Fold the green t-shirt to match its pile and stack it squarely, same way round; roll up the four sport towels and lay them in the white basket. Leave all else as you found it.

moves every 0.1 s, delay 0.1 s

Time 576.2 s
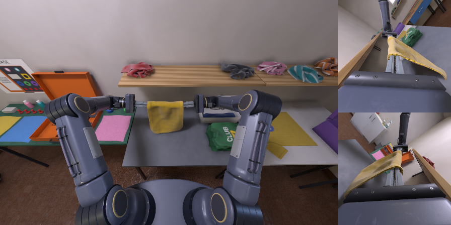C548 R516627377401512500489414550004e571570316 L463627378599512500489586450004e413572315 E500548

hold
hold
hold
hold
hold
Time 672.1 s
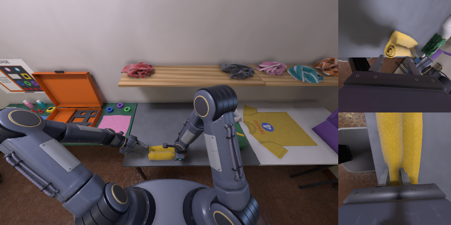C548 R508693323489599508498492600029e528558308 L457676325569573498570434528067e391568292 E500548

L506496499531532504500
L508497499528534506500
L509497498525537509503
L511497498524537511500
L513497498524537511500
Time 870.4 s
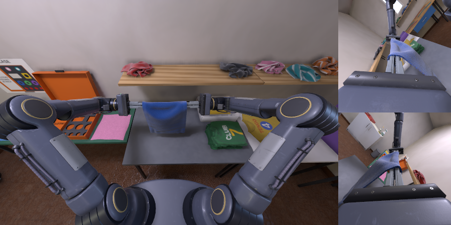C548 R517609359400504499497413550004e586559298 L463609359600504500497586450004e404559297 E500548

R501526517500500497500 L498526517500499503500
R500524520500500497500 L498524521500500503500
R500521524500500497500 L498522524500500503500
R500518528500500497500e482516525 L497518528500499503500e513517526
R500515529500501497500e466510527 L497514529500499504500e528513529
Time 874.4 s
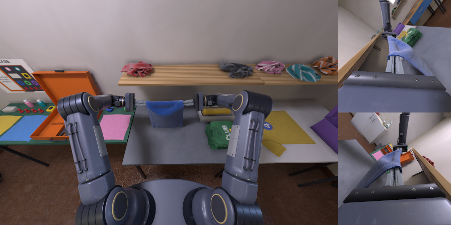C548 R516627381401512499489414550004e567572319 L462627381599512500490586450004e419573319 E500548

R504535424489502497500 L502535424489499503500
R504555434486502495500 L502554434486499505500
R503564448483502493500 L501564447483498507500
R502563456482502491500e497519516 L501563455482497508500e502519516
R502559458482504489500e494518516 L501559459482496511500
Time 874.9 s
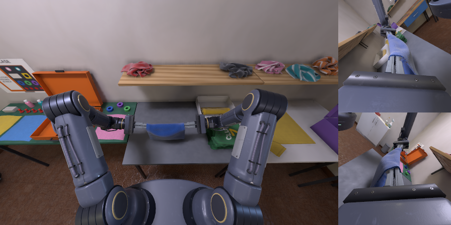C548 R518653347402520500486430570004e571570317 L463653346598521501486570430004e416570316 E500548

R502555460482505486500 L501555461482495513500
R502551463483505484500 L501551463482495516500
R502546467484506482500 L501546467483494518500
R502539471486506482500 L501539472485493518500
R501531476487506484500 L500532476487493516500
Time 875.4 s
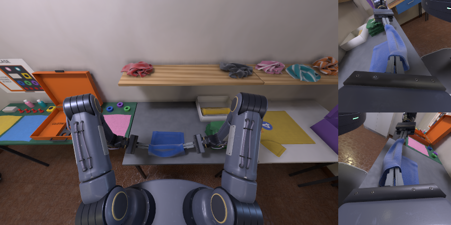C548 R518680328411545500480460589004e565576322 L464680328589546501481540410004e422576322 E500548

R501524482489506487500 L500524481489495513500
R502517487492505490500 L499517486492496510500
R502509492496503494500 L499509492496497506500
R501504496 L499504496
hold
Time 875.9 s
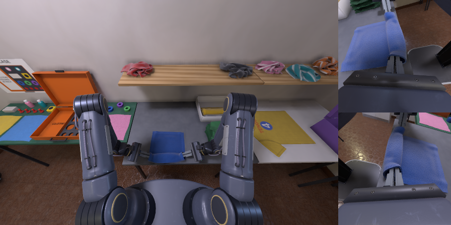C548 R518690322420560500482476595004e561577324 L464690322580560501483524404004e425577324 E500548

hold
R502501499499501498500 L499501498498500502500
R502503498498501497500 L500503498497499502500
R502502498498501497500
hold
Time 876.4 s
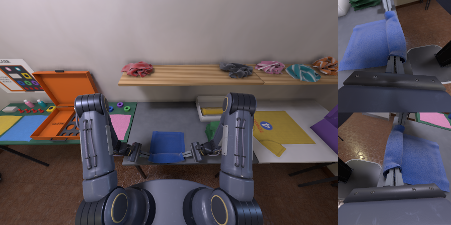C548 R518691322421561500482478596004e560577324 L465691322579561500484522404004e426577324 E500548

hold
hold
L492500498500500501512
L484499498
L480497498
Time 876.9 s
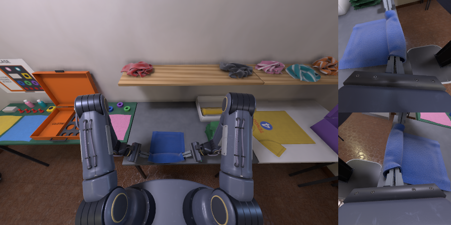C548 R518691322422562500483479596004e560577324 L462691322579561500484522404013e425578324 E500548

L481494498500500501508
L484493498
L484492499500501500512
L486489499
L488488499
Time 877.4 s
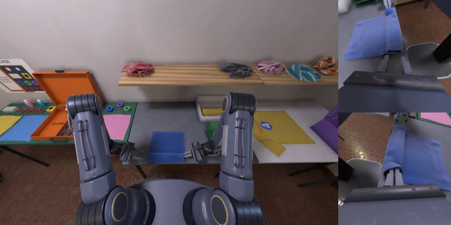C548 R519691322422562500483479596004e560576324 L453688321579562500483521404033e422575321 E500548

L494492499
hold
hold
L500497499508506501500
L499495498517514501505
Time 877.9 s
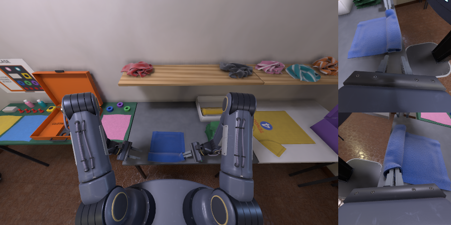C548 R519691322422562500483479596004e560576324 L450685321578562500480525405033e421572319 E500548

L498494498527522501500
L497494498535528501508
L497493498538531501500
L498493498539532501503
L499494498538531501500
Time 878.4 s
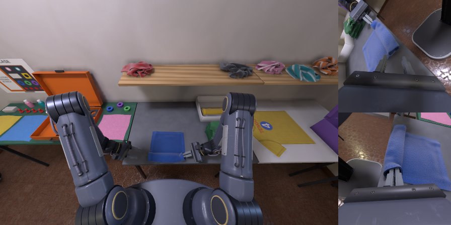C548 R519691322422562500483479596004e560576324 L449682321577564500445567450044e416568314 E500548

L500495499539531501503
L500496499539532501500
L501497499538532501500
L502496499539532500500
L502497499538532500505
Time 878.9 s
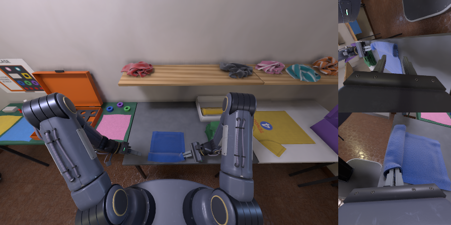C548 R519691322422562500483479596004e560576324 L449680321576565500441570540047e409565307 E500548

L502497499539533501500
L503497499538532501500
L504498498538532500500
L503499499537532500505
L503499499538532500500
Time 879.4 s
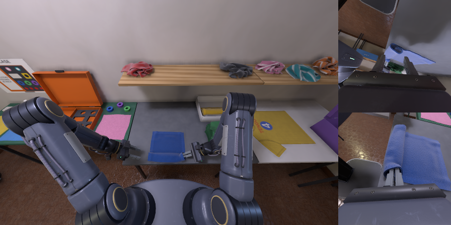C548 R519691322422562500483479596004e560576324 L451679320576565500492510599057e401565301 E500548

L503499499538532500500
L504499499538532500500e490504493
L504500500539532501504e490504493
L504500499539532500500
L504499499538533500500
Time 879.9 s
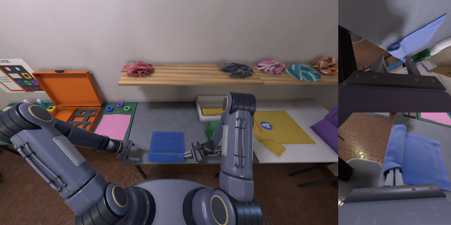C548 R518691322422562500483479596004e560576324 L452679321576564501546444569061e394567297 E500548

L505499499538533501500
L506499499538532501503
L506500498538532500500
L505500499537532500500
L506500499538532501500
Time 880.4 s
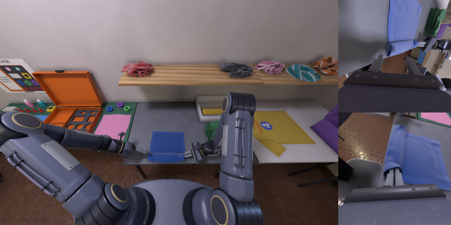C548 R519691322422562500483479596004e560576324 L455679320576565500564425483064e387572292 E500548

L507501499539532501500
L508501499539533501500
L509501499538533501500
L511502499537532501500
L511504499536531501500
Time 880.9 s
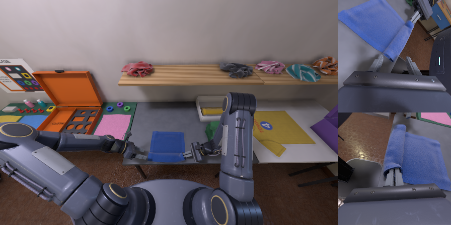C548 R519691322422562500483479596004e560576324 L460680320575566500528468410064e380579289 E500548

L510505500529525500500
L508504500521518500500
L505502500511509500500
L502500499504503500500
hold
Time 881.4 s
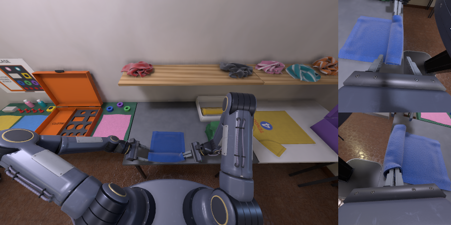C548 R519691322422562500483479596004e560576324 L463682321576566500500500400064e377585289 E500548

hold
L502503499
L504507500500500500504
L506511501
L505514501
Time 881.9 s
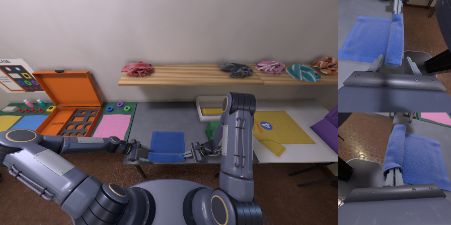C548 R519691322422562500483479596004e560576324 L464685321576565500500500400068e376588291 E500548

L504517500
L503517499
L502513499
L501510499500500501500
L501505499
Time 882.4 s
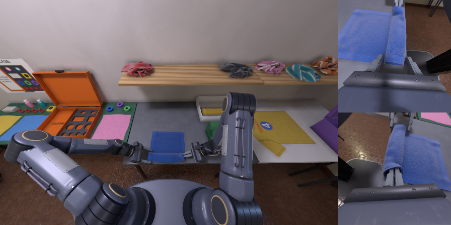C548 R519691322422562500483479596004e560576324 L466692321576566500500500400068e376595294 E500548

hold
hold
L500499499500500500487
L499499500500500499474
hold
L500500499500500500500
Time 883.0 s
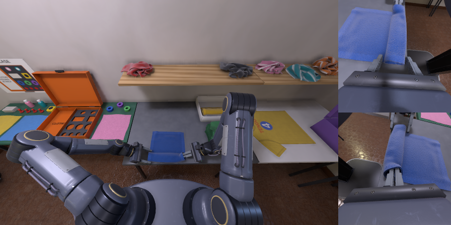C548 R519691322422562500483479596004e560576324 L465693321576565500500500400060e376596295 E500548

hold
L501499499
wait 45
L500500499500500500490
L500500499500500500490
L500499499500500500490
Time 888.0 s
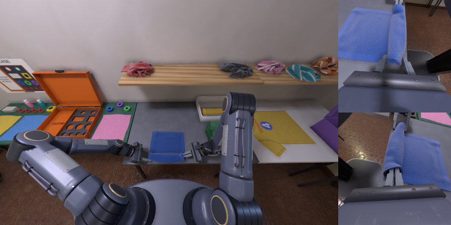C548 R519691322422562500483479596004e560576324 L466693321576565500500500400042e376597295 E500548

L501499500500500500494
hold
hold
hold
hold
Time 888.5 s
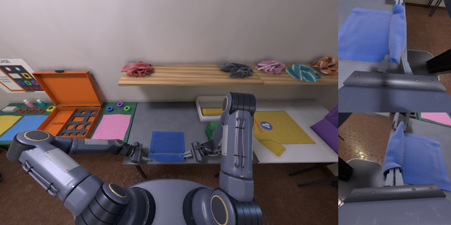C548 R519691322422562500483479596004e560576324 L466693321576565500500500400030e376597295 E500548

hold
hold
L500500499500500500490
L500500499500500500490
L500499499500500500497
hold
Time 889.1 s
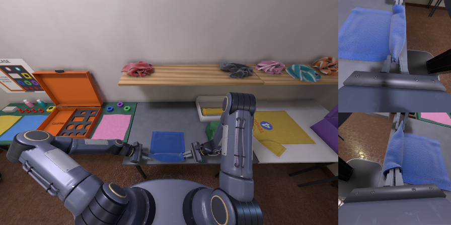C548 R519691322422562500483479596004e560576324 L466693321576565500500499400020e376597295 E500548

hold
hold
L500500499501500501491
L501500499501500501491
L501500499500500500494
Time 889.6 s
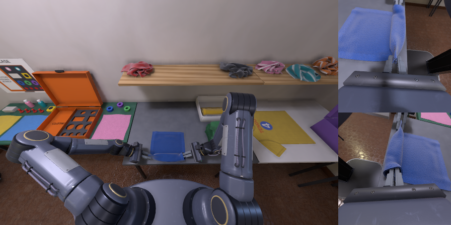C548 R519691322422562500483479596004e560576324 L466693321575566500500500400012e376596295 E500548

L500500499500500500494
L500500500500500500495
L500500500500500500495
L500500500500500500495
hold
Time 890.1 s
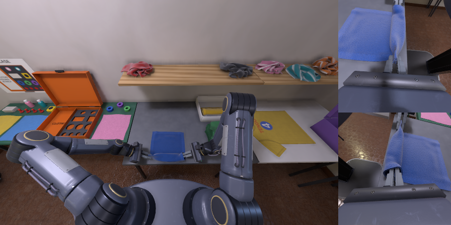C548 R518691322422562500483479596004e560576324 L466693321576565500500500400010e376597295 E500548

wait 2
R508499499500500500512
R515499499
R519497500
R520496500500500500517
R522494500
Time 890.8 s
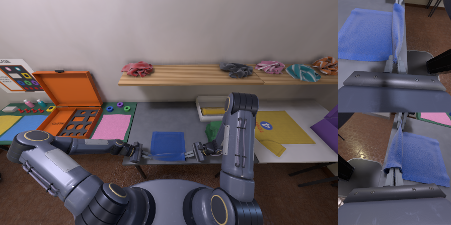C548 R523690322421562499482479596004e563576323 L466693321576565499500500400010e376597295 E500548

R518491499500500500517 L499500499
R515489499
R512488500
R507492499
hold
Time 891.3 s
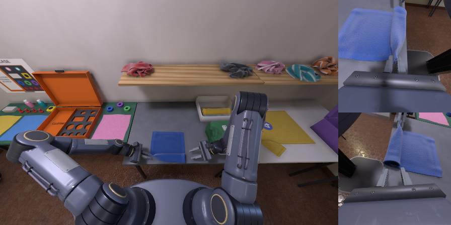C548 R532685322422562500483479596033e566571319 L466693321576565500500500400010e375597295 E500548

R500500499500500500500
hold
hold
hold
R500497499508494500500
R501495499518486500505e501495496
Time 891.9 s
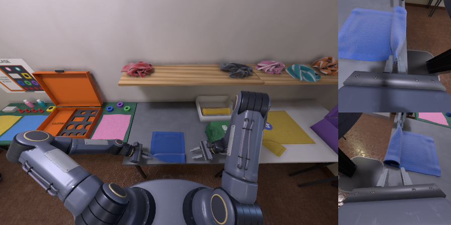C548 R533685322422562499479474594033e567571319 L466693321576565500500500400010e376597295 E500548

R502494500527478500500
R503493500535472499508
R503493500539469499500
R502493499539468500510
R501494499538469500500
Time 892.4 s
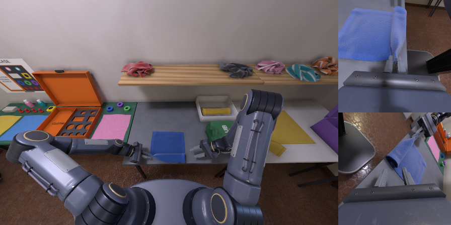C548 R534682322423564500445433550044e570567315 L466693321576565500500500400010e375597295 E500548

R501495500539469500503
R500496500539469500500
R499497499538468500500
R499497498538468500500
R498497499539468500505
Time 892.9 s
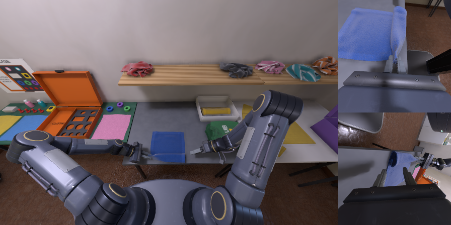C548 R533680322423564500441430459047e577565310 L465693321576565500500500400010e375597295 E500548

R498497499538468500500
R498498499538468500503
R498498499538468501500
R497498499538468501500
R497499499539468500500
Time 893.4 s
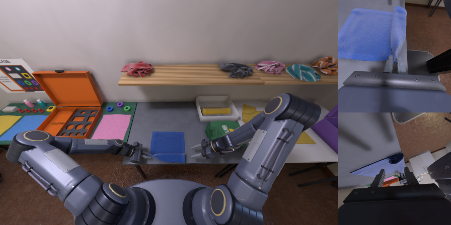C548 R532679322423564500492491401055e586565304 L465693321576565500500500400010e375597295 E500548

R497500499538468500504
R497500499539467500500
R497499499538468500500
R496499498538468500500
R496499499538468501504
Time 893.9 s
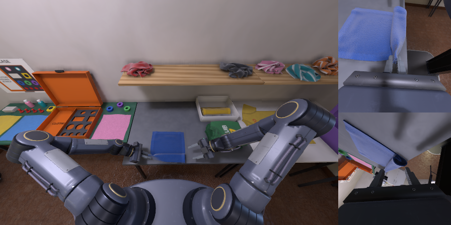C548 R530679322424565500547556432059e594568300 L465693321576565500500500400010e375597295 E500548

R496500499538468501500
R496500499538468500500
R495500499539468500500
R494500499538468500500
R494500499538467499500
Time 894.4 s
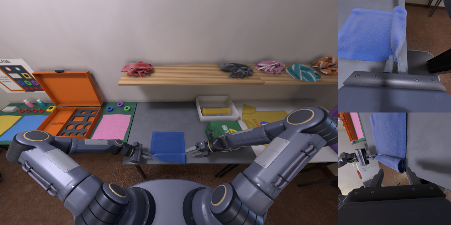C548 R528679322423564500564576510063e601572297 L465693321576565500500500400010e375597295 E500548

R495500499538468499503
R494501499538468500500
R493502499538468500504e511513498
R491503499537468500500e509514501
R489504498536468500500
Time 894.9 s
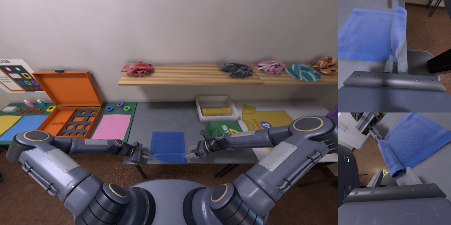C548 R524680322424565500528533590067e608580295 L465693321576565500500500400010e375597295 E500548

R490504499530474500500
R492504499522482500500
R496502499512490500500
R499500499
hold
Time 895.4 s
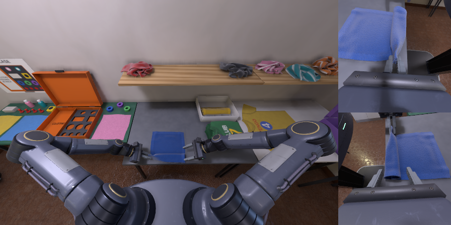C548 R520682321424565500500500600067e611586295 L465693321576565500500500400010e375597295 E500548

hold
R499503496500500500504
R498507494500500500508
R497511493
R497514494
R497517496
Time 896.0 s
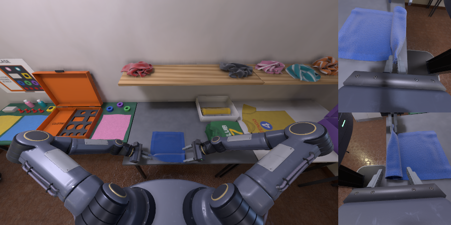C548 R519685319424565500500500600069e612590297 L465693321576565500500500400010e375597295 E500548

R499518499
R499515499
R500510499
R500505499
hold
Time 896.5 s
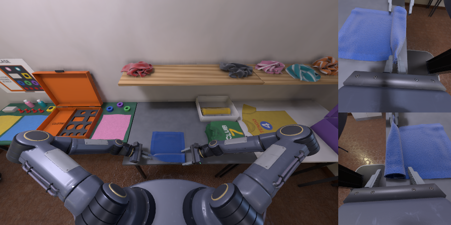C548 R518693319424565500500500600075e613597300 L465693321576565500500500400010e375597295 E500548

hold
hold
R500499500500500499486
R500499501500500499471
hold
hold
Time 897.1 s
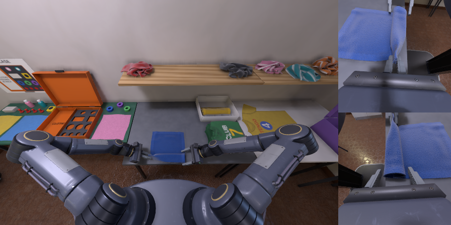C548 R518693319425566500500500600071e612597300 L465693321576565500500500400010e375597295 E500548

hold
hold
hold
R500499499500500500490
R500499500500500500490
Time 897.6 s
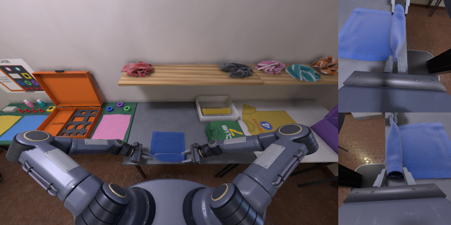C548 R518693319425566500500500600046e612597300 L465693321576565500500500400010e375597295 E500548

R500500500500500500495
hold
hold
hold
R500499499500500500490
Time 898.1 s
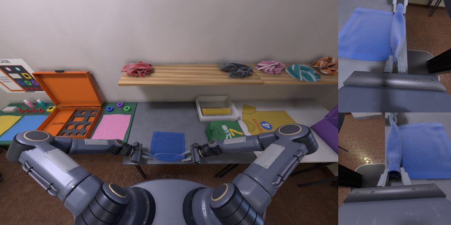C548 R518693319425566500500500600031e612597300 L465693321576565500500500400010e375597295 E500548

R500499499500500500490
R500499500500500500494
hold
hold
R500500499
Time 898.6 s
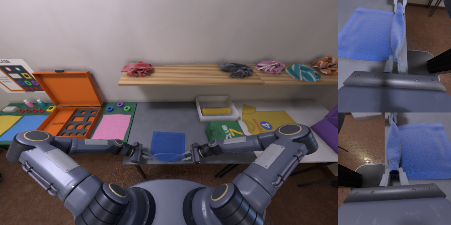C548 R518693320425566500500500600020e612597300 L465693321576565500500500400010e375597295 E500548

R500500499500500500490
R500500499500500500490
R500500500500500500491
R500499500500500500491
R500499499500500500491
hold
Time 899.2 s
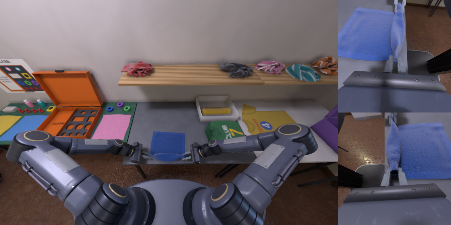C548 R518693320425566500500501600018e612597301 L465693321576565500500500400010e375597295 E500548

hold
hold
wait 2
R500490500501501502500 L500490500500501499500
R499478502501502505500 L500479501500502496500
R499465504501501510500 L501465503500502491500
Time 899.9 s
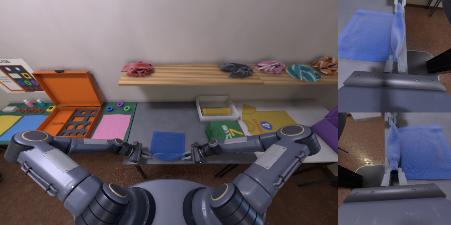C548 R518690320424564501501500600018e613596299 L465690321577564499499500400010e376596294 E500548

R499457506501500515500 L501456505500501486500e490495477
R500453508501500517500 L501453507500500483500e489498476
R499453509500500517500 L501453508500499482500
R499451510500499517500e510503481 L500451509500499482500
R499451510500499517500e508503485 L500450510500500483500
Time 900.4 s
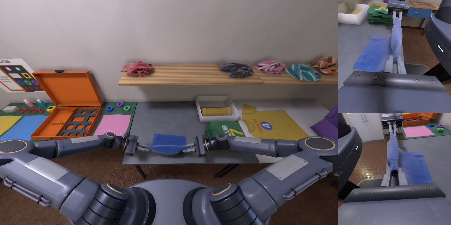C548 R518665325408540502502500600017e621595284 L466665326592540499499500400010e370593281 E500548

R499451511501500517500e506505488 L500450510500500483500
R499454511501500516500e506507490 L500454509500500484500
R500461509500499513500 L500461508500499487500
R500471506500499510500 L500471506500499490500
R500484503 L499484503
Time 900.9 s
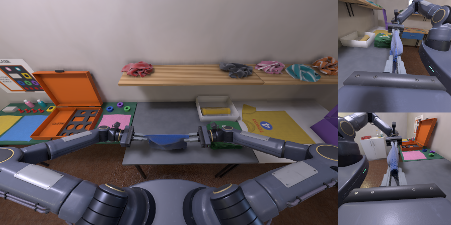C548 R517643330401516501501500600017e623597279 L466643331599516499499500400010e368594276 E500548

hold
hold
L500500499
hold
hold
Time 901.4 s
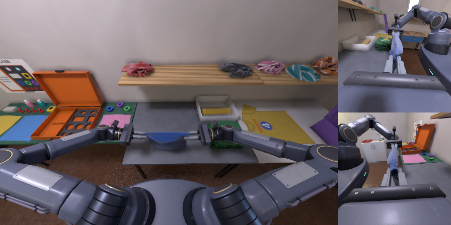C548 R517642330401514501501499600017e623597279 L466642331599515500500500400010e368594276 E500548

hold
hold
hold
hold
hold
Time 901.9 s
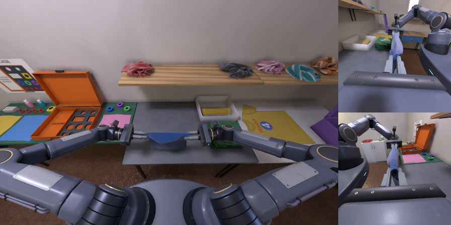C548 R517642330401514501501499600017e623597279 L466642331599515500500500400010e368594276 E500548

hold
hold
hold
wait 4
R501499500494501501500 L500499500494500499500
R501500501487502501500 L500499501488499499500
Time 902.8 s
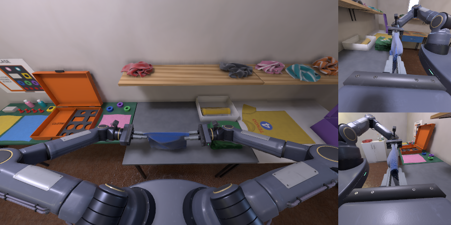C548 R517642330401514501501499600017e623597279 L466642331599515500500500400010e368594276 E500548

R500500502480503501500 L499500501481498499500
R500500501476503501495 L499500501475497499500
R500499501473504501495 L500500502472496499500
R501500502472504501495 L500500502472496500500
R500500502472504501500 L500500502473497500500
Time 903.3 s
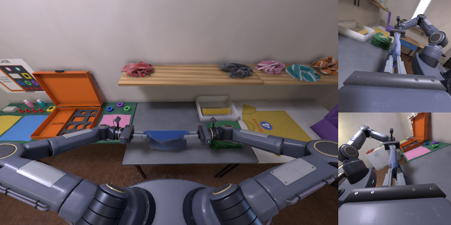C548 R517642332401513501506541591009e620592283 L466642332599513499504458409009e371589281 E500548

R500500502472504501500 L500500502472497499500
R500500502473503501500 L499500501472497499500
R501500502472503501500 L499500501472497499500
R501500501472503501500 L500500502472497500500
R500500501472503500500 L500500501472497500500
